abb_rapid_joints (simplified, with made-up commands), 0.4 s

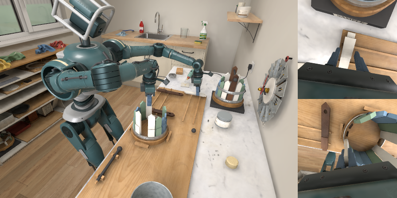R joints 110 15 -103 106 107 -78 61, 372 2 1010, 0 0 -100, 43 -90 0, 7. L joints 88 50 -100 60 92 -69 10, 592 426 905, 17 0 -99, 0 -100 0, 43. Torso joints 402. Base. Camera 637 -705 1501, -30 80 -53, 93 36 2
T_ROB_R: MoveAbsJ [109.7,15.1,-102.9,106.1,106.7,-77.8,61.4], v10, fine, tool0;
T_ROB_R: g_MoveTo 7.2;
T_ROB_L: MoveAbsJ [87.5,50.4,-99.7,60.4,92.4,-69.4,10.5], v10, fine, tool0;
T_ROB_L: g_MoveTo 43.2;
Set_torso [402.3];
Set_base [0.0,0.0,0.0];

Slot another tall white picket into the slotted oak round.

T_ROB_R: MoveAbsJ [109.2,15.0,-103.9,106.4,105.7,-76.7,61.7], v30, fine, tool0;
T_ROB_R: g_MoveTo 0.2;
T_ROB_L: MoveAbsJ [86.6,50.1,-99.7,59.9,92.4,-68.6,10.3], v20, fine, tool0;
